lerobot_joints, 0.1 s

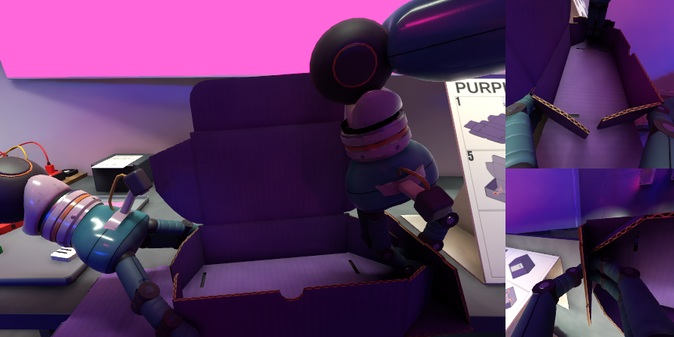R joints 90 46 -84 101 77 -102 -17, 450 -193 60, 2 -44 -90, -3 90 -44, 0, tips 0 -10 145, 12 4 146, -12 5 145. L joints 54 56 -59 94 129 -44 16, 448 57 34, -2 -88 -47, -100 -2 8, 126, tips 0 85 139, 12 -72 146, -12 -67 145. Torso joints 470. Base. Head 0 17. Camera 201 0 246, 96 0 -30, 0 -100 0
{"right_j1.pos": 89.9, "right_j2.pos": 45.9, "right_j3.pos": -83.6, "right_j4.pos": 101.0, "right_j5.pos": 77.1, "right_j6.pos": -101.7, "right_j7.pos": -17.1, "right_grip.pos": 0, "right_thumb_x.pos": 0.0, "right_thumb_y.pos": -9.5, "right_thumb_z.pos": 145.0, "right_index_x.pos": 11.5, "right_index_y.pos": 4.4, "right_index_z.pos": 146.5, "right_middle_x.pos": -11.5, "right_middle_y.pos": 4.9, "right_middle_z.pos": 145.5, "left_j1.pos": 53.8, "left_j2.pos": 55.8, "left_j3.pos": -59.1, "left_j4.pos": 93.8, "left_j5.pos": 129.2, "left_j6.pos": -43.7, "left_j7.pos": 15.8, "left_grip.pos": 100, "left_thumb_x.pos": 0.0, "left_thumb_y.pos": 85.2, "left_thumb_z.pos": 139.3, "left_index_x.pos": 11.5, "left_index_y.pos": -72.3, "left_index_z.pos": 145.8, "left_middle_x.pos": -11.5, "left_middle_y.pos": -66.6, "left_middle_z.pos": 145.5, "t1.pos": 470.1, "forward.pos": 0.0, "left.pos": 0.0, "turn_left.pos": 0.0, "pan.pos": -0.1, "tilt.pos": 17.2}

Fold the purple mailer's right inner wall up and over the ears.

{"right_j1.pos": 88.9, "right_j2.pos": 46.4, "right_j3.pos": -83.5, "right_j4.pos": 101.1, "right_j5.pos": 76.7, "right_j6.pos": -100.3, "right_j7.pos": -17.7, "right_grip.pos": 0, "right_thumb_x.pos": 0.0, "right_thumb_y.pos": 14.9, "right_thumb_z.pos": 131.2, "right_index_x.pos": 11.5, "right_index_y.pos": -13.9, "right_index_z.pos": 136.6, "right_middle_x.pos": -11.5, "right_middle_y.pos": -10.0, "right_middle_z.pos": 137.5, "left_j1.pos": 54.1, "left_j2.pos": 55.3, "left_j3.pos": -59.4, "left_j4.pos": 94.0, "left_j5.pos": 128.9, "left_j6.pos": -42.8, "left_j7.pos": 16.6, "left_grip.pos": 97, "left_thumb_x.pos": 0.0, "left_thumb_y.pos": 74.9, "left_thumb_z.pos": 144.5, "left_index_x.pos": 11.5, "left_index_y.pos": -72.4, "left_index_z.pos": 146.3, "left_middle_x.pos": -11.5, "left_middle_y.pos": -50.1, "left_middle_z.pos": 148.6, "t1.pos": 470.1, "forward.pos": 0.0, "left.pos": 0.1, "turn_left.pos": 0.0, "pan.pos": -0.1, "tilt.pos": 17.2}
